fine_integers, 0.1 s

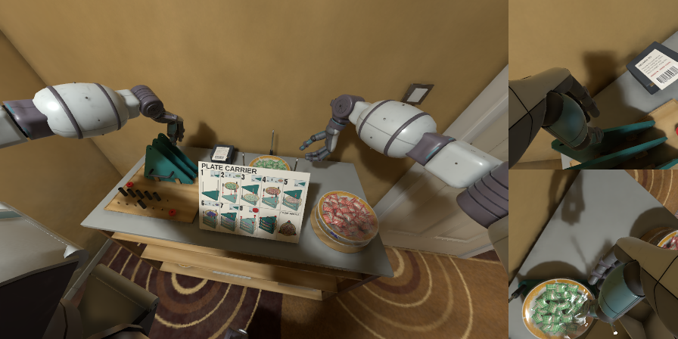R 785 34 195, -21 75 -62, 10 -62 -78, 31, tips 21 32 154, 30 84 154, 6 84 154. L 611 642 213, -14 14 -98, -97 -23 10, 19, tips 22 -38 153, 30 -78 155, 6 -78 155. Base. Head 22 46. Camera 119 30 709, 65 26 -72, 37 -93 0
78484,3387,19549,-22373,-2293,1895,3146,2133,3205,15370,2973,8387,15437,595,8395,15442,61104,64177,21329,-24286,19339,3050,1944,2167,-3800,15326,3019,-7775,15455,621,-7793,15492,0,0,0,3839,7980

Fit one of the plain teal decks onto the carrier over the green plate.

78454,3402,19590,-22375,-2298,1891,3185,2148,3216,15372,2975,8380,15439,592,8386,15445,60897,64201,20928,-24240,19287,2976,1940,2155,-3719,15330,3018,-7759,15501,620,-7788,15496,7,-12,-3,3833,7981
